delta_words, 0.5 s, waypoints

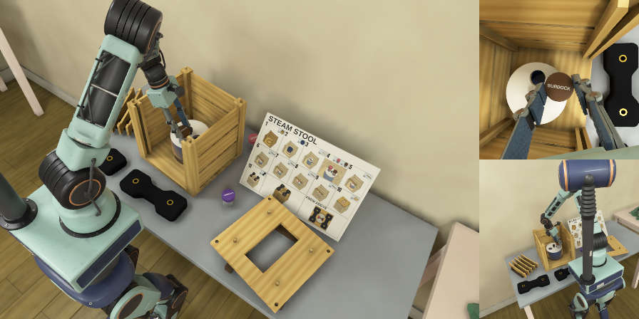R -150 890 854, 31 94 -12, -33 -1 -94, 45. Base. Camera 1116, 5 78 63, 100 -6 0

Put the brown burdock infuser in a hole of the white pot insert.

R right 44 down 7 away 42 ccw 1 close 10 B500500500
